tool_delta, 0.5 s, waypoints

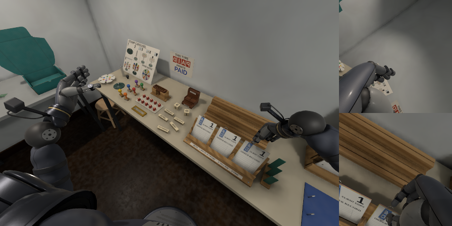R 380 496 293, -32 94 -9, 62 27 74, 4, tips 15 33 124, 16 62 125, 7 42 71, -10 41 63, -22 40 57. L -283 245 398, 74 -16 66, 68 13 -73, 96, tips 15 12 123, 21 -106 124, 4 -106 125, -13 -107 122, -28 -104 102. Camera 683, 0 74 68, 100 0 0

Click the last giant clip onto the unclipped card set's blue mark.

R497498517499498499499t500500500i500500500m500501503r500500502l500500502 L500500500
